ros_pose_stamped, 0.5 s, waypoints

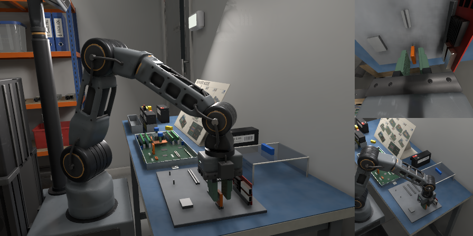R 387 -245 46, 0 0 -100, 100 -4 0, 23. Base. Camera 152 -783 362, 24 95 -21, 97 -25 -3
pose: {position: {x: 0.3869, y: -0.2453, z: 0.0459}, orientation: {x: -0.720, y: -0.694, z: 0.003, w: 0.000}}
gripper: {position: 0.0226}
base: {forward: 0.0000, left: 0.0000, turn_left: 0.000}

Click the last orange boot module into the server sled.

pose: {position: {x: 0.3870, y: -0.2448, z: 0.0431}, orientation: {x: -0.720, y: -0.694, z: 0.003, w: -0.001}}
gripper: {position: 0.0000}
base: {forward: -0.0001, left: 0.0000, turn_left: 0.001}
